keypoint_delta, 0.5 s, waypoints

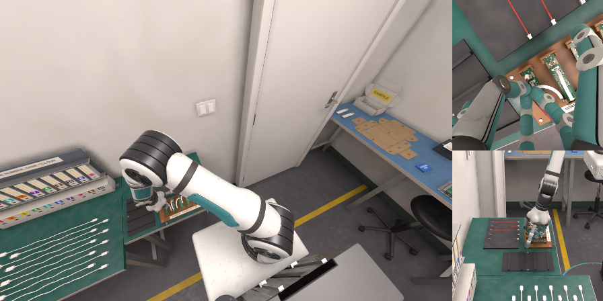R -359 877 333, -6 97 25, 44 25 -86, 0, tips 0 -6 142, 89 -29 145, 6 6 143, -6 5 143, -90 -30 145. Base. Camera 1731, 0 77 63, 100 0 0

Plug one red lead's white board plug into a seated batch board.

R499499499498500504502502496t500501499i501500500m497499498r503499498l500500500 B500500500
